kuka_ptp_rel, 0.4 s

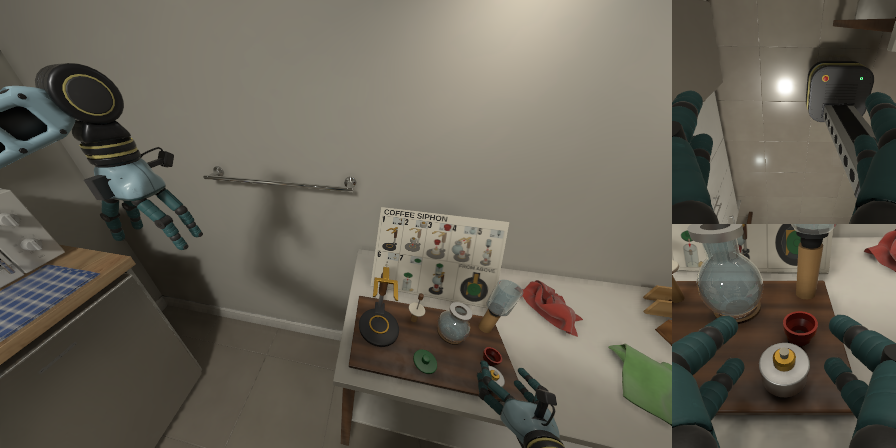R joints 23 77 -81 118 -52 -53 -145, 451 -322 879, 94 0 -34, 0 -100 0, 65, tips 19 -41 131, 19 40 132, -19 41 132, -19 -41 132. L joints 159 70 -135 97 113 -109 112, 403 406 1231, 0 0 -100, 0 -100 0, 112, tips 19 66 131, 19 -66 131, -19 -66 131, -19 66 131. Torso joints 754. Base. Camera 140 17 1473, 81 16 -56, 20 -98 0

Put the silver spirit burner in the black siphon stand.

R: PTP_REL {A1 0.16, A2 -3.54, A3 0.26, A4 -4.96, A5 -0.95, A6 1.34, A7 1.03}
R: GRIP(64.3)
R: SET_thumb({thumb_x 0.0, thumb_y 1.6, thumb_z -0.3})
R: SET_index({index_x 0.0, index_y -1.5, index_z -0.7})
R: SET_middle({middle_x 0.0, middle_y -2.0, middle_z -0.7})
R: SET_ring({ring_x 0.0, ring_y 2.0, ring_z -0.7})
